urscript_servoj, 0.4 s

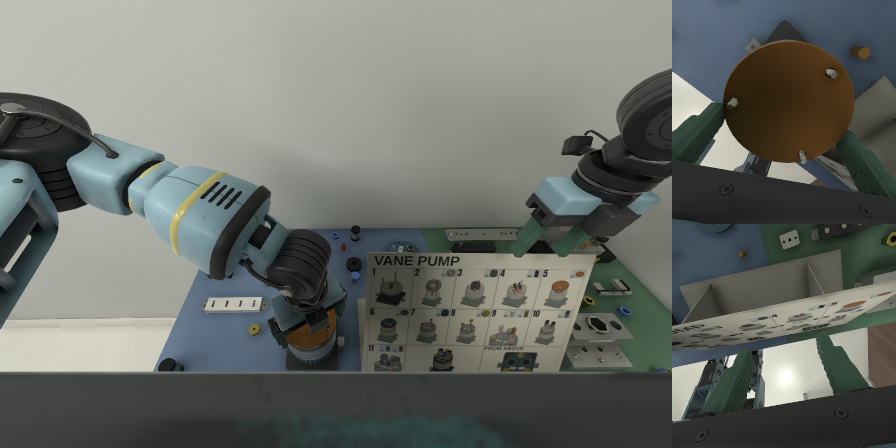R joints 111 71 -87 125 103 -100 55, 333 -325 321, 0 0 -100, 1 -100 0, 60. L joints 109 17 -116 124 -94 65 -43, 281 47 147, 0 0 -100, 51 -86 0, 109. Torso joints 515. Base. Head 0 46. Camera 95 0 622, 70 0 -72, 0 -100 0
servoj([1.9374, 1.2419, -1.5172, 2.1861, 1.7940, -1.7462, 0.9551]) # right
rq_move(115) # right
servoj([1.9011, 0.2930, -2.0282, 2.1727, -1.6473, 1.1352, -0.7570]) # left
rq_move(2) # left
set_torso([0.515])
set_base([0.000, 0.000, 0.0000])
set_head([0.0000, 0.8003])

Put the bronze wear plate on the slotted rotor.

servoj([1.8822, 0.2863, -2.0424, 2.1646, -1.6745, 1.1286, -0.7491]) # left
rq_move(23) # left
set_base([0.000, 0.000, -0.0003])
